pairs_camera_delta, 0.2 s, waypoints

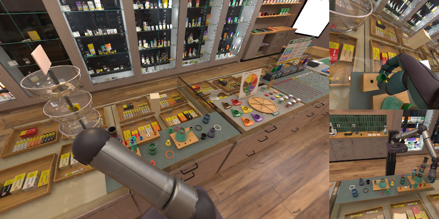R -381 238 876, 0 74 67, 10 -66 74, 15, tips 15 31 125, 24 62 126, 6 60 125, -10 42 56, -22 42 51. Base. Camera 865, 0 -75 -66

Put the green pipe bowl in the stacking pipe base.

position x=+7 y=-55 z=-41 rotation rx=-0.1 ry=+0.1 rz=-0.1 grip=-14 thumb thumb_x=+2 thumb_y=+10 thumb_z=-2 index index_x=-1 index_y=-7 index_z=-2 middle middle_x=+0 middle_y=-3 middle_z=-2 ring ring_x=+0 ring_y=+0 ring_z=+0 little little_x=+0 little_y=+0 little_z=+0 | base forward=+0 left=+0 turn_left=+0.0
